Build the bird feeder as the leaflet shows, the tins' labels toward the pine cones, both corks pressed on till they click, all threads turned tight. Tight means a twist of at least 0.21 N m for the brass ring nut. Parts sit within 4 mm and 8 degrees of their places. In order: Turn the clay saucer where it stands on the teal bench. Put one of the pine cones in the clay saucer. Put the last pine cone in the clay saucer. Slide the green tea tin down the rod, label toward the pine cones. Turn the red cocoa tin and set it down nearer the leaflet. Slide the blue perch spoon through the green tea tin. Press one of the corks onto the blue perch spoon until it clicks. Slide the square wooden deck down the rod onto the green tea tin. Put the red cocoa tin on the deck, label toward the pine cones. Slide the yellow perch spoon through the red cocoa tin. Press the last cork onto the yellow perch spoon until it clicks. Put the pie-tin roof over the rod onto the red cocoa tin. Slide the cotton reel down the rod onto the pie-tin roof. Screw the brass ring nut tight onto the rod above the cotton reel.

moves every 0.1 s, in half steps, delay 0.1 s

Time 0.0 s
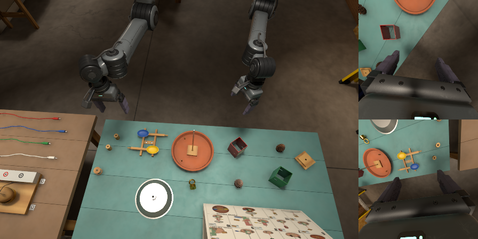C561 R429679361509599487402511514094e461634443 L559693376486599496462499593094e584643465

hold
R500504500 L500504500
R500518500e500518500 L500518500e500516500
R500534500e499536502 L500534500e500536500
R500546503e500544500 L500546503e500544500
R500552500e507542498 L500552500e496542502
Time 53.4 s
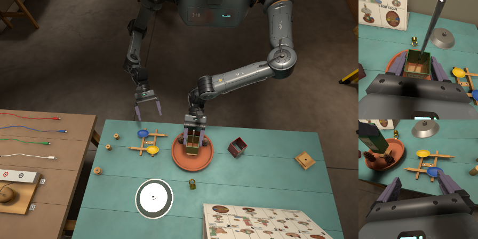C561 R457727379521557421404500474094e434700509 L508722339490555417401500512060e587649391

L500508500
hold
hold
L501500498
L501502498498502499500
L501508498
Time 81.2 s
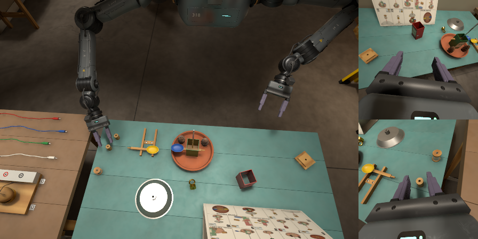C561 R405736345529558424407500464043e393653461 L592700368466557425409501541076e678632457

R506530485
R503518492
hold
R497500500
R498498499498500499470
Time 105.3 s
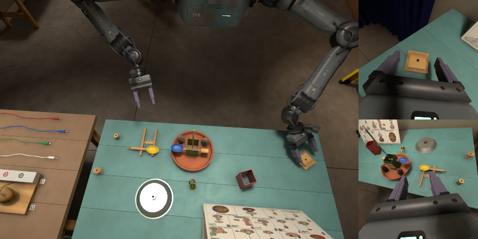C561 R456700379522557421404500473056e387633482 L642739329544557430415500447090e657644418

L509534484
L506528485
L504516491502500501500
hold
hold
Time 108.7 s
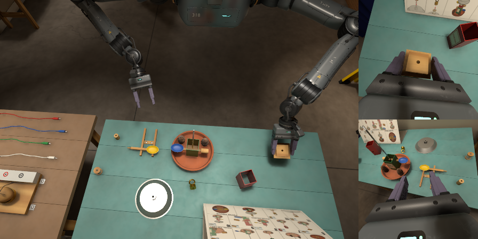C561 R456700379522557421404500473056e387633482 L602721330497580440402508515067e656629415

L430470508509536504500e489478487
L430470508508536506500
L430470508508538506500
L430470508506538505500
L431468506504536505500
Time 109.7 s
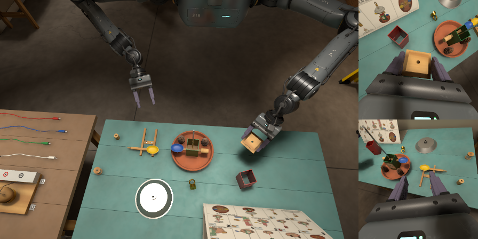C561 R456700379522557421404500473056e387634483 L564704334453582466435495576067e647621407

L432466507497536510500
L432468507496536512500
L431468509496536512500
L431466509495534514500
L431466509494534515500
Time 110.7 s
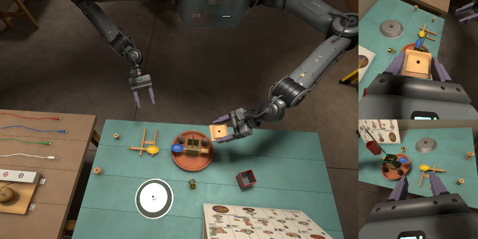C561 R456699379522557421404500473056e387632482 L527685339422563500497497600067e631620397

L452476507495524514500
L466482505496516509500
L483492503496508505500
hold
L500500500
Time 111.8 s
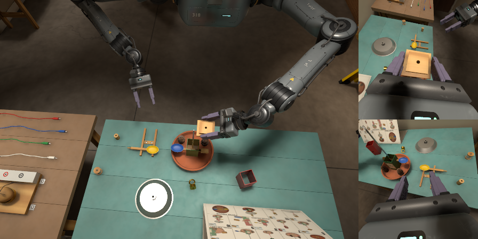C561 R456700379522557421404500473056e387633482 L514681341418557509511500599067e621622393

L456498502
L469500502502500501500
L483500503
L494502501
L501508498
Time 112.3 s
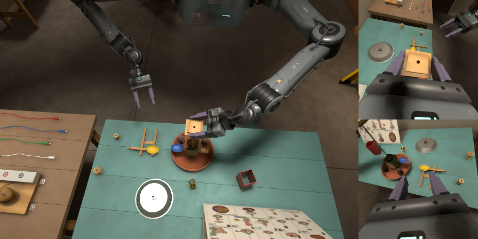C561 R456700379522557421404500473056e387633482 L505681342418556510512499599067e616623391

L501518498
L500520500
L500518500
L502512501
hold
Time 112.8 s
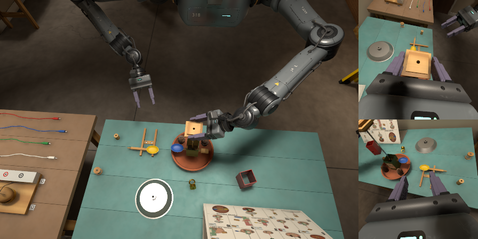C561 R456700379522557421404500473056e387633482 L505685342418556510511499599067e615625391

hold
hold
L500514500
L500532500
L500552500
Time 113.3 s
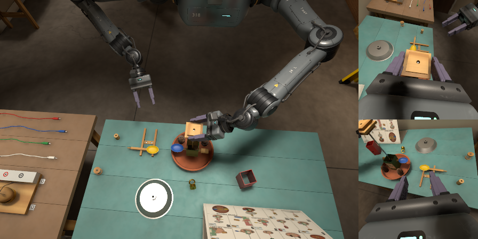C561 R456700379522557421404500473056e387633482 L506689342418556510512499599067e615627391

L500564500
L500570500
L500572500
L500574500
L500574500
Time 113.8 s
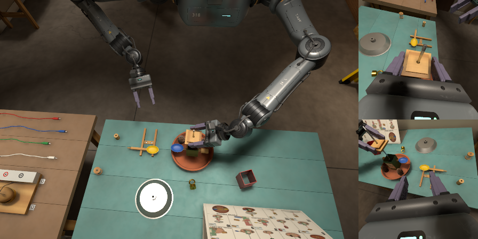C561 R456700379522557421404500473056e387633482 L506708342418556510512499599067e610638390

L500568500
L500558500
L500544500
L500530500
L500516500
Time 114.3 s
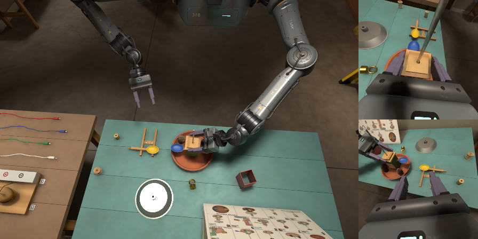C561 R456700379522557421404500473056e387633482 L505722342418556510512499599067e606646391

hold
hold
L500502500500500500500
hold
L500502500500500500517
hold
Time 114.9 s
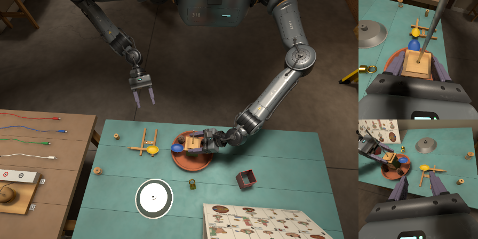C561 R456700379522557421404500473056e387633482 L505723342418556510512500599067e606646391

hold
hold
hold
L512490497
L531478495
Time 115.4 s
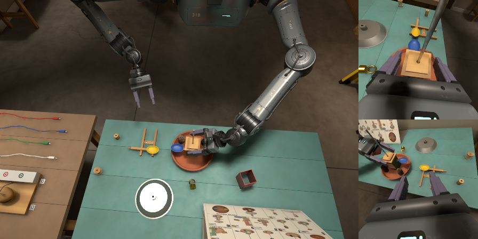C561 R456700379522557421404500473056e387633482 L506722342418556510512500599084e607646391

L550470492
L560466490
L568472478501496498500
L577486463501488496500
L584498450500484493500
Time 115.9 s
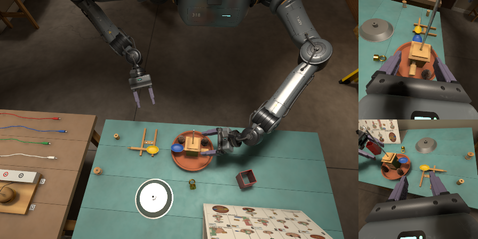C561 R456700379522557421404500473056e387633482 L523715336418557506507499600084e619640393

L589504444500484493500
L588506441500484493500
L588508441500482493500
L588508441500482493500
L590508442499482492500
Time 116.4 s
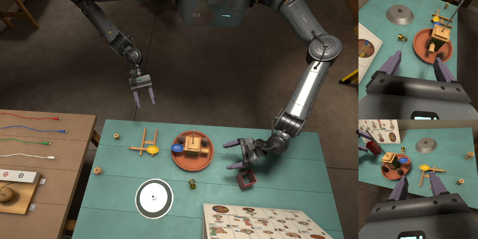C561 R456700379522557421404500473056e387633482 L550717318423563492489499599084e624638394

L587506442499482492500
L583506445500482493497
L570506452500484493500
L552506466501490496497
L531504478500494497497
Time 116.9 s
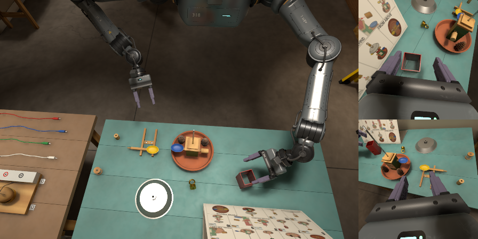C561 R456700379522557421404500473056e387633482 L568718307428567483477500597084e623640394

L512502491500496497497
hold
L500500500500500500500
hold
hold
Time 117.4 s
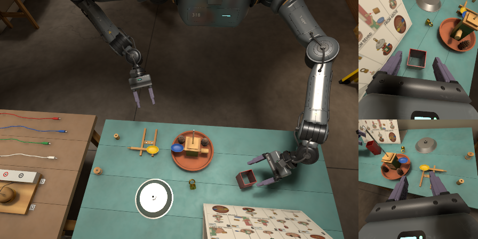C561 R456700379522557421404500473056e387633482 L570719306429568482475500597081e623640394

L497502500
L491516498
L485530497
L480540497
L478540496
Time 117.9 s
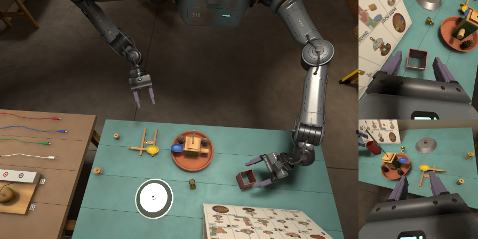C561 R456700379522557421404500473056e387633482 L567724305429568482475500597081e618644393

L482538497
L488530496
L492516497
hold
L501500498
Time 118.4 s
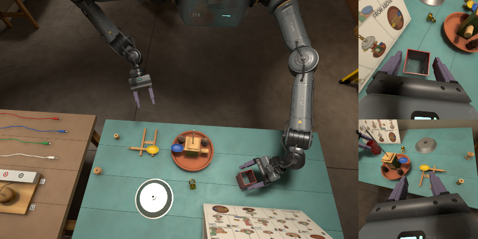C561 R456700379522557421404500473056e387633482 L564730304429568482475500597081e611650393

L503500500500500500474
hold
hold
hold
L500500500
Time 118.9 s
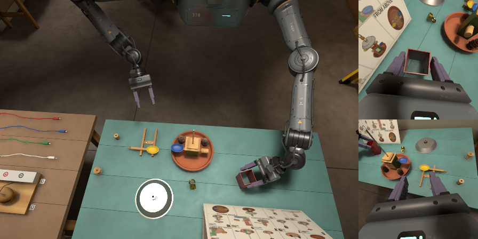C561 R456700379522557421404500473056e387633482 L564731304429568482475500597060e611650393

hold
hold
L500500500500500500495
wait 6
L497476500
L494450501501496498500
R501500498 L485430507502486497500
L474422515504478495500
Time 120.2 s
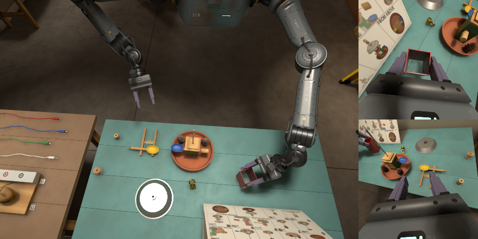C561 R456700379522557421404500473056e387633482 L562722305431569479470500596059e620641393

L462418524505470494500
L458418526505468494500
L455418527502466494500
L457418525502466494500
L455420527504466495500
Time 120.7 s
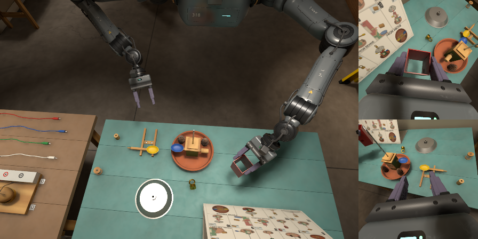C561 R456700379522557421404500473056e387633482 L552699312444574461443500582059e633626398

L453420527502464497500
L451424529500464497500
L449428532498464499500e472454491
L445432534498464499500
L441438536498464499500
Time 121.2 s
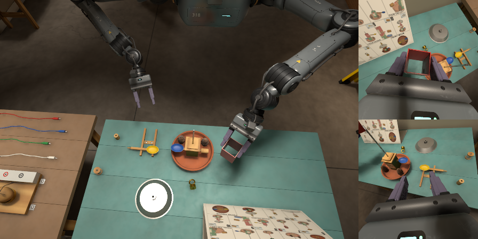C561 R456700379522557421404500473056e387633482 L538678320462574445418501558059e628614396

L436446540497464500500
L431456543496464502500
L426468547495464504500
L424476549493466502500
L423484550493466502500e371458499
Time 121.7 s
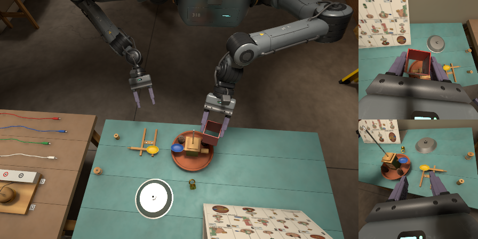C561 R456700379522557421404500473056e387633482 L519667332481571432404502528059e603606392

L427496548492466504500e361444517
L453536530493478502500e397470516
L482574511497490500500e447516501
L499592502e478542489
L502594501
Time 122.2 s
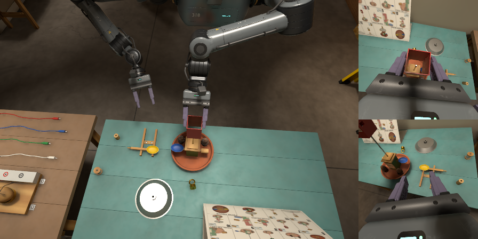C561 R456700379522557421404500473056e387633482 L509679339493567427401501511059e581603393

L499592502
L499586502e494560488
L500570500e497554490
L503550500
L500526500
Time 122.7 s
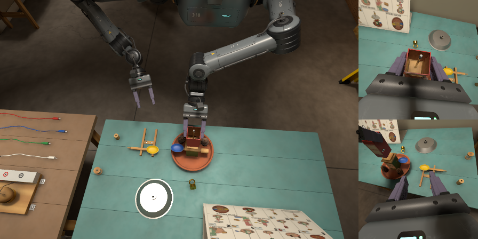C561 R456700379522557421404500473056e387633482 L508700339492567427401501511059e579617390

L500508500
hold
hold
L500500500504500501500
L498500499507500500500
L500498497508500499500
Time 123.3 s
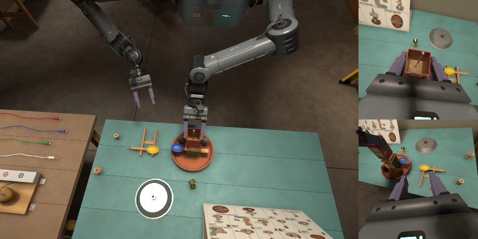C561 R456700379522557421404500473056e387633482 L508701339492569429401500511059e579617390

L500500497507502500500
L498506499
L500514500
L499516502
L500514500
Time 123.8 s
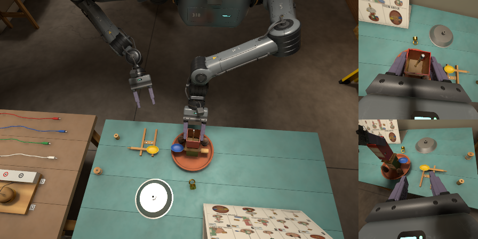C561 R456700379522557421404500473056e387633482 L508703339492572431401500512059e580619390

L500510500
L500504500
hold
hold
L500500500501498498517
hold
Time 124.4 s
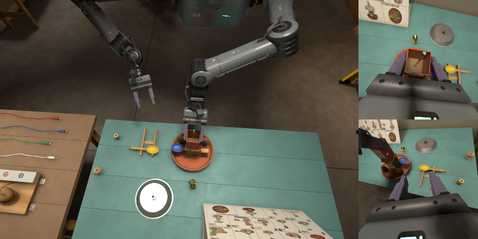C561 R456700379522557421404500473056e387633482 L508705339492572431401500512059e579619390

L500500500500500500500
hold
hold
hold
R498502499 L500496503
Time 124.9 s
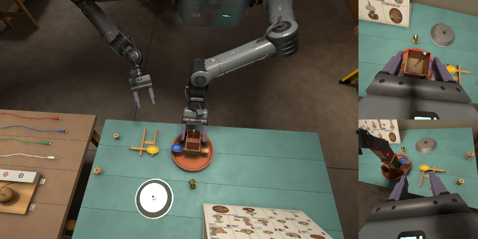C561 R456700379522557421404500473056e387633482 L508705339492572431401500511076e579619390

R496508492503492502500 L503482517
R491518481505484506500 L505466534
R487524471508476509500 L511456543
R485530467510470510500 L523456547497502500500
R481532466510468510500 L553472539497506500500e553470499
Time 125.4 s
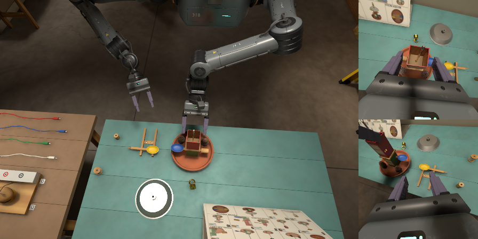C561 R453705373531563429410496457056e387634478 L511696348491571430401500512076e583614390

R481534466510466510500 L583492532494508501500e583476499
R483534465510466510500 L598504525494510501500
R482532464508466509500 L599508524494510501500
R480532463508466509500 L601510522493510502500
R481532466507466508496 L601510522493512502500
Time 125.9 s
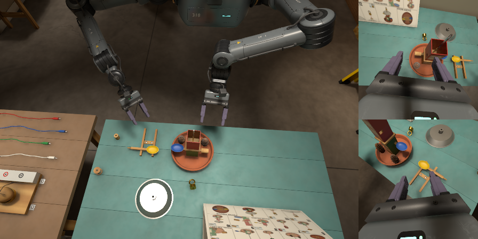C561 R449713364544571445426494433056e389638465 L534696355485568428402500520076e611611392

R481532466505464506500 L601510522494512501500e637502544
R481534466506464505492 L601510522494510501500
R479534465506464505500 L601510522494510501500
R481532466505464504490 L601508522494512501500
R479532467506464502500 L601508525493512502500
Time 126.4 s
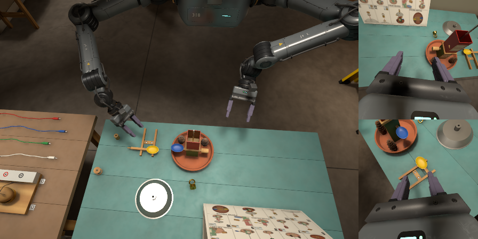C561 R443722355556576467454496411044e396642446 L561698361477563426405500530076e651615411

R478534466504464501493 L599506524492512504500
R478532466503466500500 L595506520492512504500e606562663
R480528470503468500497e584496400 L589506518493510502500e576562660
R483522475503476500500e580498415 L573506516494508501500e547546629
R484512478502482501500e570502439 L556504512496506499500
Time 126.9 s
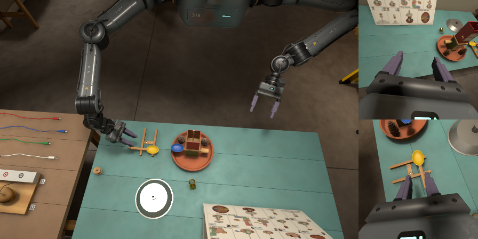C561 R438730347564576490484500401034e416642421 L587700367468558425408500539076e676630451

R488506489e540506470 L529502504497504500500
R496498495499498502500 L509500502
R497502500
hold
R502504501
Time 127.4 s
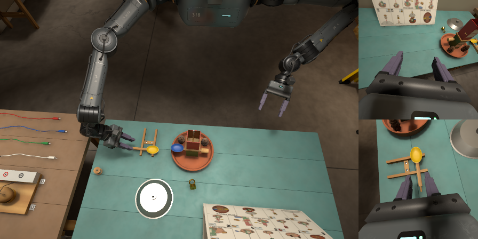C561 R436732345564577494490500400034e421643417 L592700368466557425409500541076e678632457

R507518500
R510534500e506516499
R516544499
R518546499
R516542499
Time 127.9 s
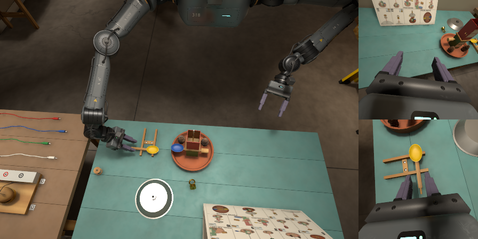C561 R439739344564577494490500400034e424648416 L592700368466557425409500541076e678632457

R513534499500502500500
R506520499
hold
R500500500
R500500500500500500466
